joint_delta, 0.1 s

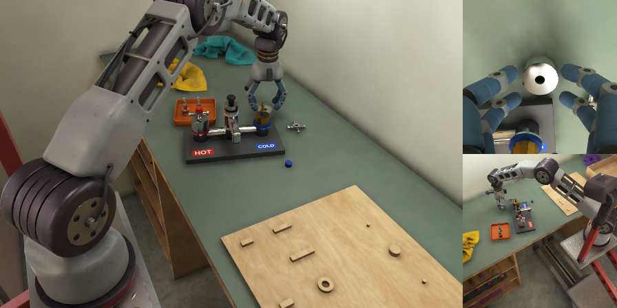R joints -33 56 64 0 60 55, 894 386 56, 0 0 -100, 93 -38 0, 48, tips 18 -32 146, 18 32 147, -18 32 146, -18 -32 147. Torso joints 393. Base. Camera 348 -484 690, 34 69 -64, 90 -44 -1

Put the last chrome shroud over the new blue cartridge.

R501504501500495499501t500499500i500500500m500500500r500499500 B500500500
